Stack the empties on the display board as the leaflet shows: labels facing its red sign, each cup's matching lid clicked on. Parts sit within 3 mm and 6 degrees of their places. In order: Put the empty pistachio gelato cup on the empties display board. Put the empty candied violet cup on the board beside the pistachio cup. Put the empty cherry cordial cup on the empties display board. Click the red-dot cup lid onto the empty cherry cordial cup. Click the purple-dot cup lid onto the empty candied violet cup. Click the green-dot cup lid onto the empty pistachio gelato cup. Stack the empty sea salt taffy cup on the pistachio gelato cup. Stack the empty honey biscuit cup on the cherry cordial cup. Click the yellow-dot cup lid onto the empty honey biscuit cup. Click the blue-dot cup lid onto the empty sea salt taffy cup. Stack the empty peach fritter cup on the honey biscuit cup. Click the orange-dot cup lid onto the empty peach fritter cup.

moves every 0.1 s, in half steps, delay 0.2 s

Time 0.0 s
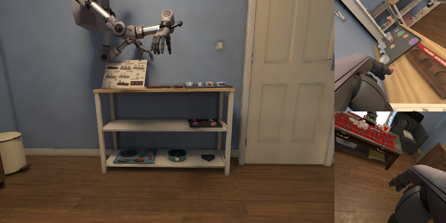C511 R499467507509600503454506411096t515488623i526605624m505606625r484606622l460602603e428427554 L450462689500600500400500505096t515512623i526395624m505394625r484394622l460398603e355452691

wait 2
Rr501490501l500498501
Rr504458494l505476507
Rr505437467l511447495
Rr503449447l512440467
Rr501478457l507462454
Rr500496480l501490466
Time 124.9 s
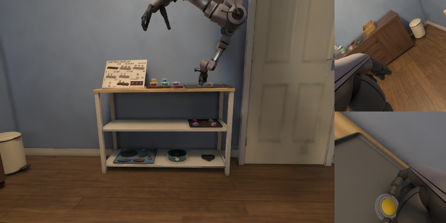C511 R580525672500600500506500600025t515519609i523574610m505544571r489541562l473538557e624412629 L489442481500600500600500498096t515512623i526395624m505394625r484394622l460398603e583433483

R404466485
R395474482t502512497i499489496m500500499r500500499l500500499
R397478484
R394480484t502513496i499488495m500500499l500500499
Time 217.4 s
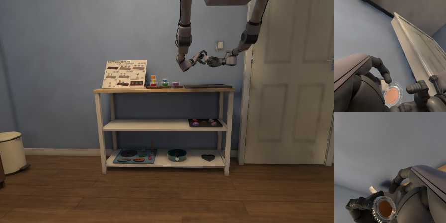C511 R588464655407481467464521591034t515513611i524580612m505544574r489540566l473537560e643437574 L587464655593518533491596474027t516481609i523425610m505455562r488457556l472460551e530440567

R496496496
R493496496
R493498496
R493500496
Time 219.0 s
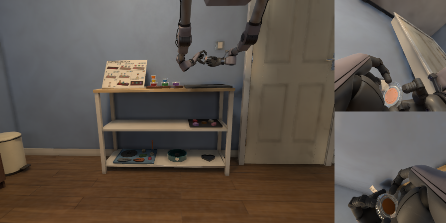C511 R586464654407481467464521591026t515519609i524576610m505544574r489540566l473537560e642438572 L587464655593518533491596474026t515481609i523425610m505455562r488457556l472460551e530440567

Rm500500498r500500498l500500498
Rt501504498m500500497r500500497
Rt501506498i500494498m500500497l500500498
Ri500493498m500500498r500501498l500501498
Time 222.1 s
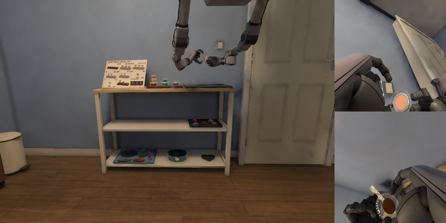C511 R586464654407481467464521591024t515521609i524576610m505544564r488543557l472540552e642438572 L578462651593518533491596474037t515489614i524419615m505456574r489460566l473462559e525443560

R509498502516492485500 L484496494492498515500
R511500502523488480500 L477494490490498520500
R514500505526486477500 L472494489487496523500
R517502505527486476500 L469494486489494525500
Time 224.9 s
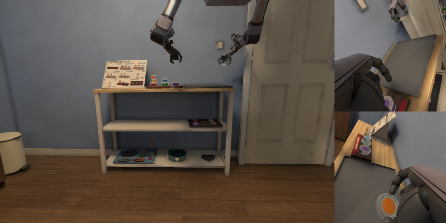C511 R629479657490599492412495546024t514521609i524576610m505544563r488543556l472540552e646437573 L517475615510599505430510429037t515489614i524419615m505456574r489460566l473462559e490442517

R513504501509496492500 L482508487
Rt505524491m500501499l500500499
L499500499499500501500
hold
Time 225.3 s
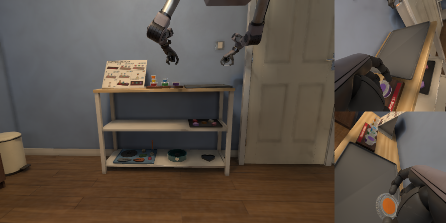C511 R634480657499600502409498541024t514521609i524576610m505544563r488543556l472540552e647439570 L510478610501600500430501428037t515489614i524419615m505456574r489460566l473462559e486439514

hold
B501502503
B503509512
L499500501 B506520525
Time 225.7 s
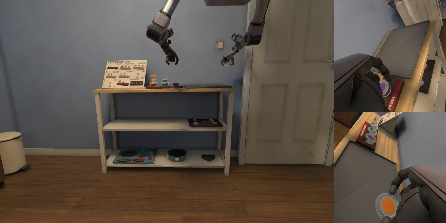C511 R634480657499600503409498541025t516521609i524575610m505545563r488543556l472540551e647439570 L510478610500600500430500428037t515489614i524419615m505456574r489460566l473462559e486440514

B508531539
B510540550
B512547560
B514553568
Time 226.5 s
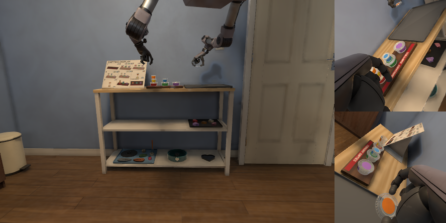C511 R564480670499600502401498515025t516521609i524575610m505545562r488543556l472540551e599439589 L457478591501600500452500412037t515489614i524419615m505456574r489460566l473462559e459440492

B513553567
B512546559
B510538550
Rt502524490 B508530540
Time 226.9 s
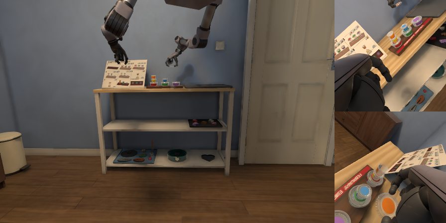C511 R505480666498600502400498493025t516521609i524575610m505545562r488543556l472540551e557439594 L417478565500600500472500404037t515489614i524419615m505456574r489460566l473462559e441440470

B506521526
B503510512
hold
hold
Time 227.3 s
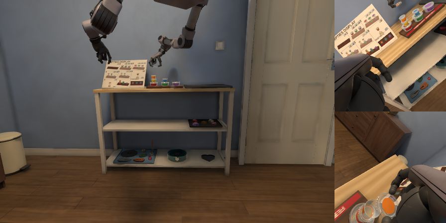C511 R472481657498600502402499481025t516521609i524576610m505545562r488543556l472540551e533439593 L398478547500600500484500401037t515489614i524419615m505456574r489460566l473462559e434440455

hold
hold
hold
hold
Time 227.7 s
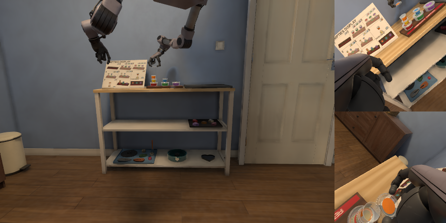C511 R472480657498600502402498481025t515521609i524576610m505545562r488543556l472540551e533439593 L398478547500600500484500401037t515489614i524419615m505456574r489460566l473462559e434440455

R494522498
R491544495500498500500
R490554494
R491550495501498499500
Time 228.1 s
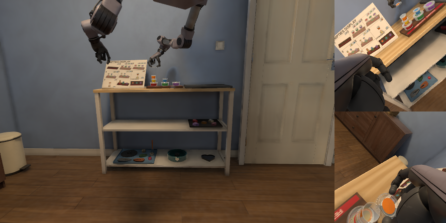C511 R471482657498600502402498481025t515521609i524576610m505545562r488543556l472540551e532439593 L398478547500600500485500401037t515489614i524419615m505456574r489460566l473462559e434440455

R493530496
hold
R500500500
hold
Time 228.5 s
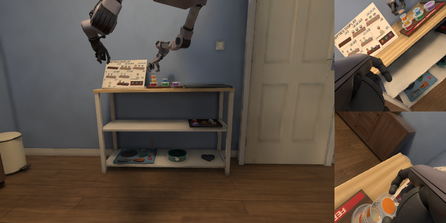C511 R469492656499600502402499479025t515521609i524576610m505545562r488543556l472540551e530439592 L398478547500600500485500401037t515489614i524419615m505456574r489460566l473462559e434440455

hold
hold
R500512503
R501524501
R500526500
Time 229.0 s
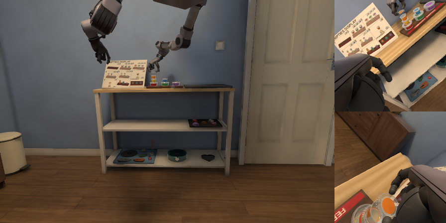C511 R469492656499600502402499479025t515521609i524576610m505545562r488543556l472540551e530439592 L398478547500600500485500401037t515489614i524419615m505456574r489460566l473462559e434440455

R500520500
hold
R500502500
hold
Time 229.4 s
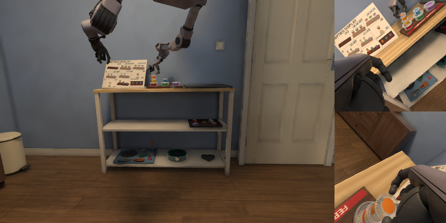C511 R470497656499600502402499479025t515521609i524576610m505545562r488543556l472540551e530438593 L398478547500600500485500401037t515489614i524419615m505456574r489460566l473462559e434440455

hold
hold
R500504500
R500506500
R500506500
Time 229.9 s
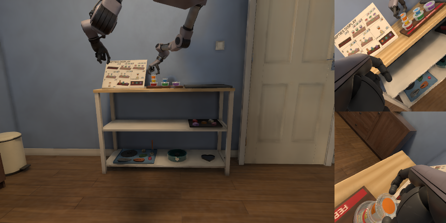C511 R470497656499600502402499479025t515521609i524576610m505545562r488543556l472540551e530438593 L398478547500600500485500401037t515489614i524419615m505456574r489460566l473462559e434440455

R500506500
hold
hold
hold
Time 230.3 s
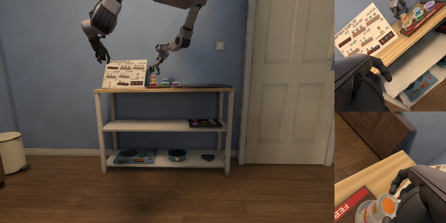C511 R470499656499600502402499479025t515521609i524576610m505545562r488543556l472540551e530438593 L398478547500600500485500401037t515489614i524419615m505456574r489460566l473462559e434440455

hold
hold
hold
R501502499
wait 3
R503510497
R505518494
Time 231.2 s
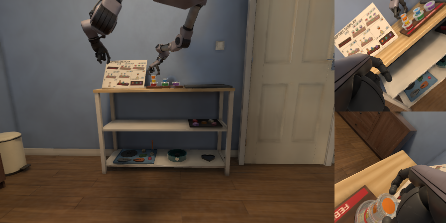C511 R470499656499600502402499479025t515521609i524576610m505545562r488543556l472540551e530438593 L398478547500600500485500401037t515489614i524419615m505456574r489460566l473462559e434440455

R508524491
R511528488t502523492
R511528488
R508522491
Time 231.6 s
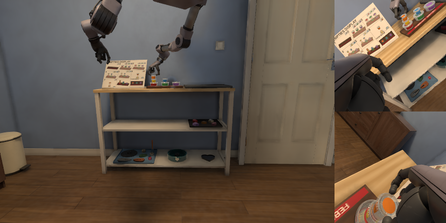C511 R470500656498600503402498479025t515521608i524576609m505545562r488543556l472540551e530439592 L398478547500600500485500401037t515489614i524419615m505456574r489460566l473462559e434440455

R504512496
R501504499
R500500500499502499500
R499496501499506499500
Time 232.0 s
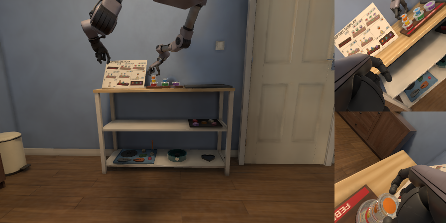C511 R470500656498600503402499479025t515521608i524576609m505545562r488543556l472540551e530439592 L398478547500600500485500401037t515489614i524419615m505456574r489460566l473462559e434440455

R499496501
hold
hold
hold
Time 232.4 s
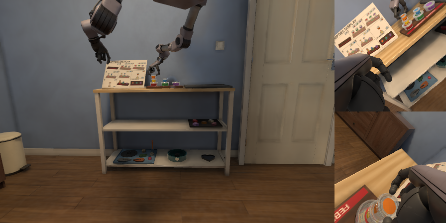C511 R470499656499600502402499482025t514521609i524575609m505545562r488543556l472540551e530439592 L398478547500600500485500401037t515489614i524419615m505456574r489460566l473462559e434440455

Rt503518494i499482493
Rt501506498i500493498
R500498500t500499500i500501500
hold
Rt500499500
Rt500498500i500502500
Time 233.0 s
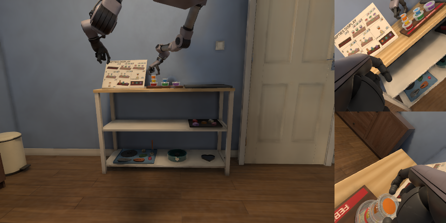C511 R470499656499600502402499482025t514520608i524575609m505545562r488543556l472540551e530439592 L398478547500600500485500401037t515489614i524419615m505456574r489460566l473462559e434440455

Rt500496500i500504503
Rt500493505i500507508m500499505r500498504l500499503
Rt500489511i500509512m500499506r500497506l500499504
Rt500488514i500506512m500500506r500497507l500499504
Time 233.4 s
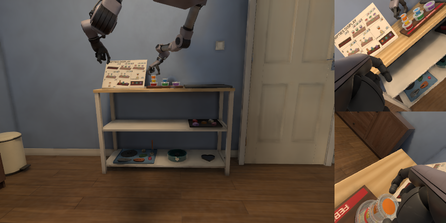C511 R470499656499600502402499482030t514517609i524579611m505545563r488543556l472540551e530439592 L398478547500600500485500401037t515489614i524419615m505456574r489460566l473462559e434440455

Rt501489510i501506507m500500506r500499505l500499505
Rt501493505i501507504m500499505r500500504l500499504
Ri501505501m500499504l500499504
Rt500497500
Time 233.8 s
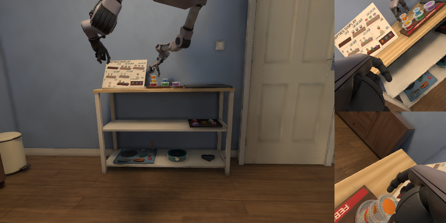C511 R470499656499600502402499482049t515503624i524589625m505544571r489540564l473538557e530439592 L398478547500600500485500401037t515489614i524419615m505456574r489460566l473462559e434440455

Rt500498500m500500501
hold
hold
R500490500
R501478499
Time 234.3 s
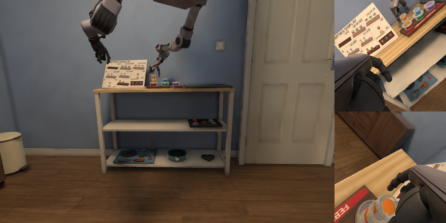C511 R470499656499600502402499482054t515499624i525593626m505544574r489540566l473538560e530439592 L398478547500600500485500401037t515489614i524419615m505456574r489460566l473462559e434440455

R505462494507500501500
R515448484514500502500
R533450457523500504500
R551456433532500507500
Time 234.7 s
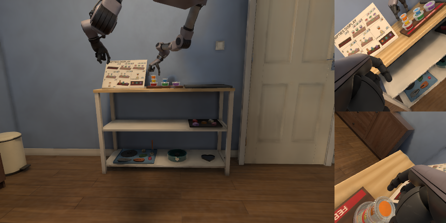C511 R470494656498600504402499482055t515499624i525593626m505544574r489540566l473538560e531440590 L398478547500600500485500401037t515489614i524419615m505456574r489460566l473462559e434440455

R563464417537500506500
R563468420537500506500
R555472431532500507500
R545480446523500504500
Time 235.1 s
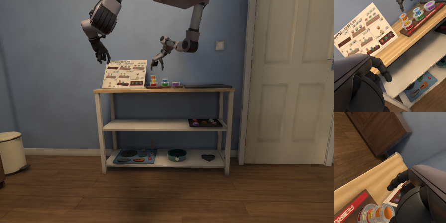C511 R480484644494596526402499482055t515499624i525593626m505544574r489540566l473538560e542450569 L398478547501600500484500401037t515489614i524419615m505456574r489460566l473462559e434440455

R525488469514500502500
R506496490
hold
hold
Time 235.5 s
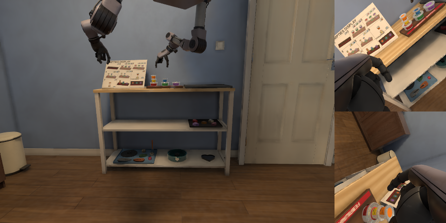C511 R489479633491590543402499482055t515499624i525593626m505544574r489540566l473538560e550452549 L398478546501600500485500401037t515489614i524419615m505456574r489460566l473462559e434440455

hold
hold
hold
hold
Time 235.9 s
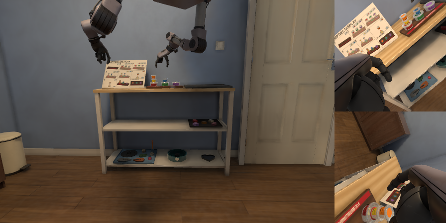C511 R489479633491590543402499482055t515499624i525593626m505544574r489540566l473538560e550452549 L398478547500600500485500401037t515489614i524419615m505456574r489460566l473462559e434440455

hold
hold
hold
hold
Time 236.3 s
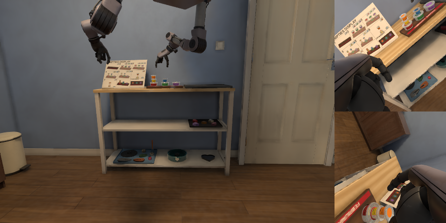C511 R489479633491590543402499482055t515499624i525593626m505544574r489540566l473538560e550452549 L398478547500600500485500401037t515489614i524419615m505456574r489460566l473462559e434440455

hold
hold
hold
hold
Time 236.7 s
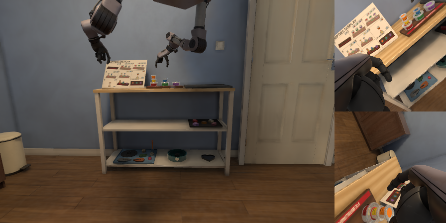C511 R489479633491590543402499482055t515499624i525593626m505544574r489540566l473538560e550452549 L398478547500600500485500401037t515489614i524419615m505456574r489460566l473462559e434440455

done
